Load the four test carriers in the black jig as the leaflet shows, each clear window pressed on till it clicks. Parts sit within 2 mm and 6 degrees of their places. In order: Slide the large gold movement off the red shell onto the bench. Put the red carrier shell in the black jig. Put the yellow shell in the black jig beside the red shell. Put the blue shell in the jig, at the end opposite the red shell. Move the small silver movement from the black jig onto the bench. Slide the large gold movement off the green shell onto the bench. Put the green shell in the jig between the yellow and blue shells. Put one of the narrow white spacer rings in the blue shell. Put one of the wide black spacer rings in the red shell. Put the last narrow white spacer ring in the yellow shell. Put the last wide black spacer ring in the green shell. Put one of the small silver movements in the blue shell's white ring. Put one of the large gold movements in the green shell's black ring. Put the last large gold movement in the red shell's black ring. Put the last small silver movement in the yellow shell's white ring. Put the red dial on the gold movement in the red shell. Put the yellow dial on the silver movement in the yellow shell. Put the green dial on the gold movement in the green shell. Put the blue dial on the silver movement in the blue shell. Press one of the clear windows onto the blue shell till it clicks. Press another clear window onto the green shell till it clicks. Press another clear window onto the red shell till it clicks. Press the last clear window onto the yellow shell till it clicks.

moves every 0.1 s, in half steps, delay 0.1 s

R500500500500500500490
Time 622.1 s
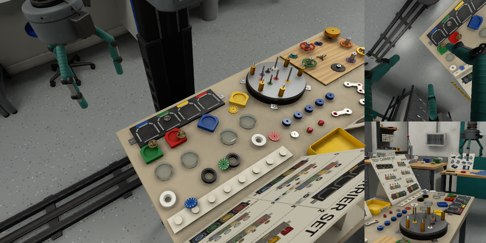C550 R440590358500600500586500551128e465499408

R514496500500492500500
R536488500500480500475
R561478500500470500500
R579472501500460500470
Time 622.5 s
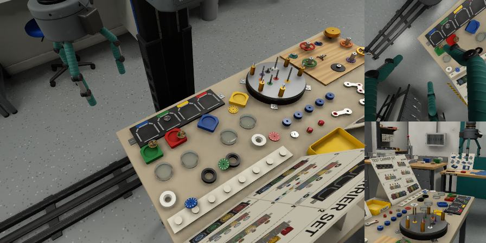C550 R445588358500600500580500560112e467498409

R587472500502454500500
R589472501502454500476
R589474501500454500500
R589478501500454498500
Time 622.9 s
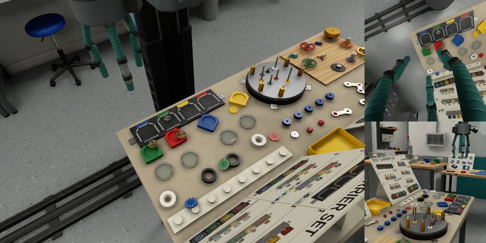C550 R464582358499600500556501583076e478493412

R581484499502458498500
R565490499502468500500
R541496499500480500500
R516498501500492498500
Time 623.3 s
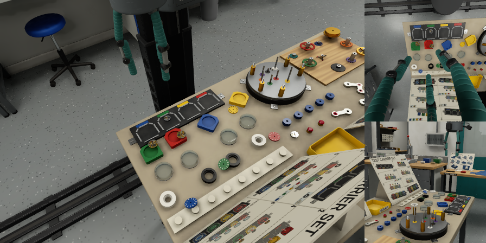C550 R480579358499600500531500595075e486492415

hold
hold
hold
R500504500
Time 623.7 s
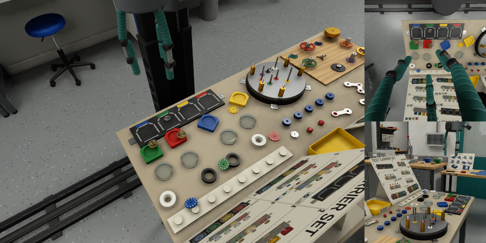C550 R481579358500600500529500596075e487491415

R500512500e502512500
R500524500e502526500
R500536500e500536502
R500544500e500540500
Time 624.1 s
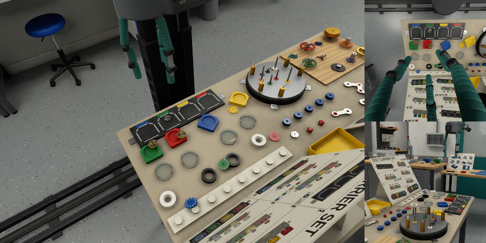C550 R481583358500600500529500596075e487494415

R500552500e500542498
R500548500e500542498
R500542500e500540500
R500536500e500538502
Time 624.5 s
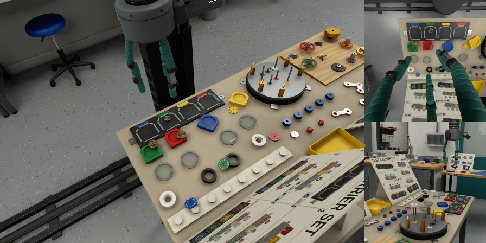C550 R481593358500600500529500596075e487503414

R500538500e500538502
R500540500e500540500
R500540500e502540500
R500540500e502540500
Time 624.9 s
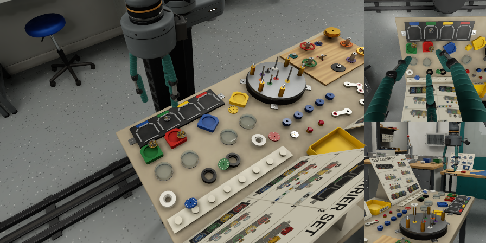C550 R481602358500600500529500596075e487512414

R500540500e500540500
R500538500e498540502
R500538500e500540502
R500540500e500540500
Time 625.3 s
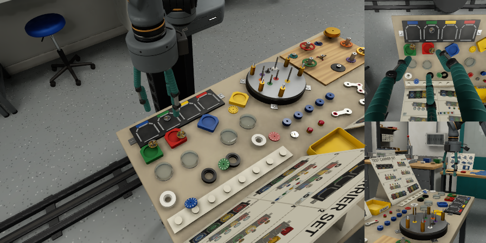C550 R481610358500600500529500596075e487520414

R500540500e500540500
R500538500e500540500
R500538500e500540502
R500534500e500540502
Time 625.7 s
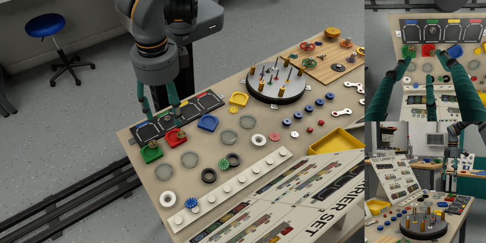C550 R481619358500600500529500596075e487529414

R500524500e499534504
R500510500
hold
hold
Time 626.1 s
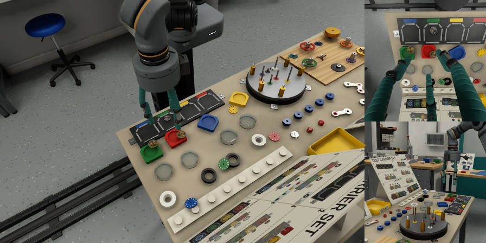C550 R481623358500600500529500596075e487536415

hold
hold
R510520504500500500487
R519540507500502500466
R529558511500504500500
